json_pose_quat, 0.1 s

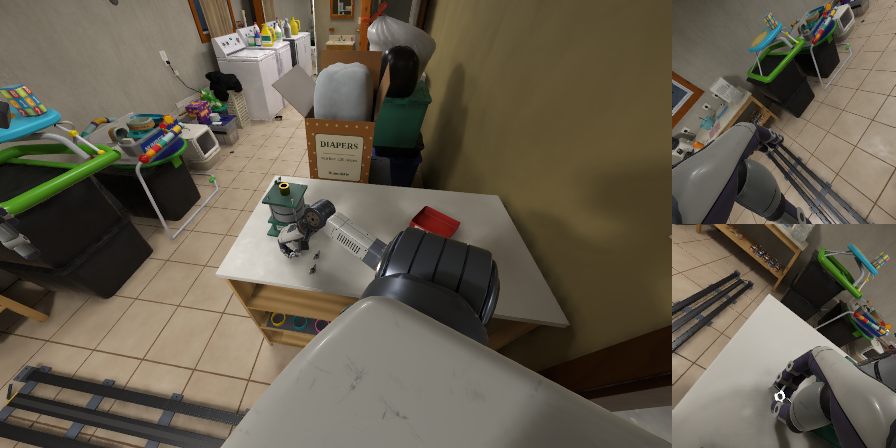R 467 -393 30, 0 0 -100, 95 32 0, 8, tips 15 35 124, 25 58 126, 6 56 125, -10 43 56, -22 42 51. L 625 -5 405, 0 0 -100, -100 0 0, 96, tips 15 12 123, 21 -106 124, 4 -106 125, -13 -107 122, -28 -104 102. Base. Head -58 46. Camera 92 -69 660, 37 -60 -72, -85 -52 0
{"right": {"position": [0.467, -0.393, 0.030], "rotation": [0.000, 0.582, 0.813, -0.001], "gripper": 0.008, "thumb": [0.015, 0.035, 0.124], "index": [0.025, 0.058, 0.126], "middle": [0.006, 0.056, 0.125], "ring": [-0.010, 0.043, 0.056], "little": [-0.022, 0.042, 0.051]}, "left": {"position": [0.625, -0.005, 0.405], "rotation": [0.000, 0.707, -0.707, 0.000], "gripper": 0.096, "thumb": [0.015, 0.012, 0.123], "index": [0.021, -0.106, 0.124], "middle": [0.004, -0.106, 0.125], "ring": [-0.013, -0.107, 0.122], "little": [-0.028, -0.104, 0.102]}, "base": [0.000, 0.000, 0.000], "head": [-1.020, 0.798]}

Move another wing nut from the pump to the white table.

{"right": {"position": [0.467, -0.393, 0.015], "rotation": [0.001, 0.581, 0.814, -0.002], "gripper": 0.000, "thumb": [0.017, 0.046, 0.121], "index": [0.023, 0.051, 0.123], "middle": [0.006, 0.052, 0.123], "ring": [-0.011, 0.043, 0.056], "little": [-0.021, 0.041, 0.052]}}
